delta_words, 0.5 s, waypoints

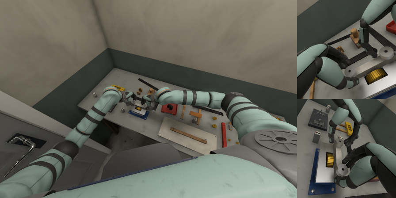R -21 552 337, -21 97 -15, -58 0 82, 32, tips 13 17 104, 17 61 105, 4 62 105. L -98 551 368, 25 97 -7, -28 0 -96, 32, tips 13 -17 105, 18 -62 105, 4 -61 105. Base. Head -12 53. Camera 644, 0 81 58, 100 0 0

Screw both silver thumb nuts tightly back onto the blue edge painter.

R left 2 away 1 tipaway 0 close 1t500500500i501500500m500500500 L left 1 down 1 away 1 tipaway 0 close 1t499499500i500501500m500500499 B500500500
